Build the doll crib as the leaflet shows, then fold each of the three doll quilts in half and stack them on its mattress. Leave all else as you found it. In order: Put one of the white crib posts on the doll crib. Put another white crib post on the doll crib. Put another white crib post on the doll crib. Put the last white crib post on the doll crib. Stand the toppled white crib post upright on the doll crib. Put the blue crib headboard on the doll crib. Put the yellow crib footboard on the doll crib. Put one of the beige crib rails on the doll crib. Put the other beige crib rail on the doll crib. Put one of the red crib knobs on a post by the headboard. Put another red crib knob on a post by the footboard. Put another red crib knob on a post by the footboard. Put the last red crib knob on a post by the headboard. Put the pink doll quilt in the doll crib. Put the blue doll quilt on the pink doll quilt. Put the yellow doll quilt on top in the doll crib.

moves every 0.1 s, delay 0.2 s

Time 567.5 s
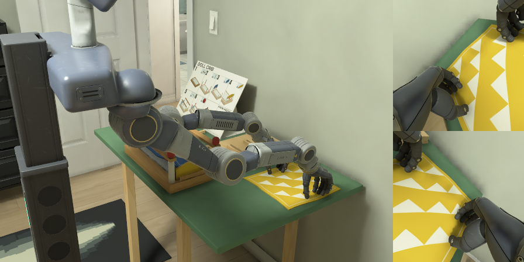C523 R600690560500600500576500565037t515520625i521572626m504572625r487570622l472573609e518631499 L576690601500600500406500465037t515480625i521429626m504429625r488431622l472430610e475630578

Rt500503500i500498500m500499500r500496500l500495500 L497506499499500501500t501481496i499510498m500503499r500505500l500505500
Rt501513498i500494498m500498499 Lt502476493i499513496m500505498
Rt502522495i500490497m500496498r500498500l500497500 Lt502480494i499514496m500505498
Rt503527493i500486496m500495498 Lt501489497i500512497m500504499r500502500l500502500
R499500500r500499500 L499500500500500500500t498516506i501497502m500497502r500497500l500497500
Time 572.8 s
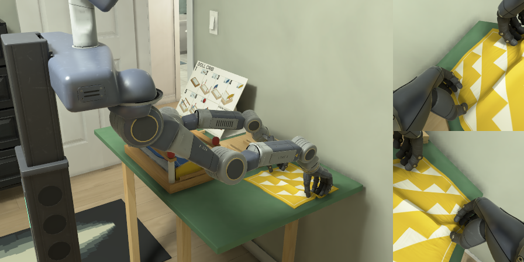C523 R600690560499600500576501565022t515528625i521564625m504565625r488565622l472567610e518630499 L576688601501600500407501464034t515478624i521429625m504429625r488429622l472426609e474631578

Rt500502499 L496505498
L498504499
hold
hold
Ri500501501m500500501
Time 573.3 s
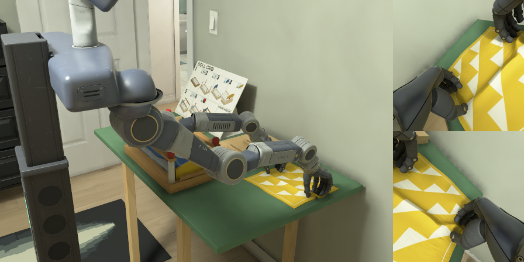C523 R600690560499600500576501565021t515528624i521564625m504565625r488565622l472567610e518630499 L574690599501600500406501465035t515478624i521428625m504429625r488427622l472426609e472635577

Rt500502500 L499501500
R499501500 L499502500
R499502499t500500501 L499503500
R498503499 L499503500
Rt500499500 L499503500
Ri500502500 L498504500m500499500
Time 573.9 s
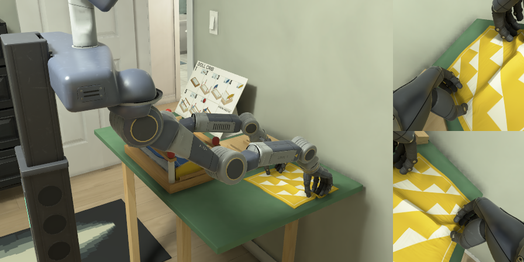C523 R600690560500600500576500565019t515530624i521564625m504564625r488565622l472567610e518630499 L574690600501600500406501465035t515478624i521428625m504429625r488427622l472426609e472634577

L498504500500500500500
Ri500503500
R499504499 L498505500
Rt500498501
R498504499
Lm499499501
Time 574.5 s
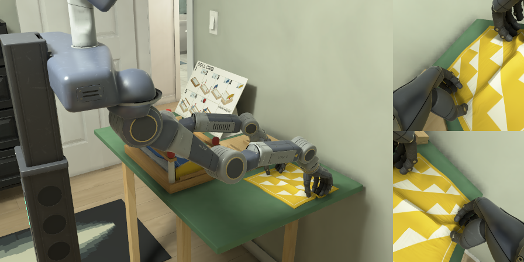C523 R600690560500600500576500565020t515529624i521565625m504564625r488565622l472567610e518630499 L574691600501600500406501465035t515478624i521429625m504429625r488427622l472426609e472634577

Ri500500501m500501501 Lt501500501
Ri500499500
Rt500497500
Ri500499500m500502501 L498505500m500498500
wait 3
R498505499
Rm500503501 Lm501500500
Rt500498501
Rm500504501 Lt501500499
hold
Ri501500500 Lm500501500
